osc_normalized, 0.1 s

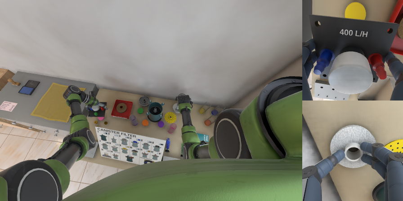R 452 -343 36, -3 2 -100, -87 50 3, 26, tips 0 -22 146, 12 21 146, -12 22 146. L 563 285 111, 0 0 -100, -26 -97 0, 113, tips 0 64 146, 12 -66 147, -12 -66 147. Base. Head -14 63. Camera 96 -15 984, 44 -11 -89, -25 -97 0

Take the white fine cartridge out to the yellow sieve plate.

[0.004, 0.005, 0.040, 0.000, 0.000, 0.000, 0.53, 0.000, 0.000, 0.000, 0.000, 0.000, 0.000, 0.000, 0.000, 0.000, 0.000, 0.000, 0.000, 0.000, 0.000, 0.000, -0.56, 0.000, 0.000, 0.000, 0.000, 0.000, 0.000, 0.000, 0.000, 0.000, 0.000, 0.000, 0.000, 0.000, 0.000]
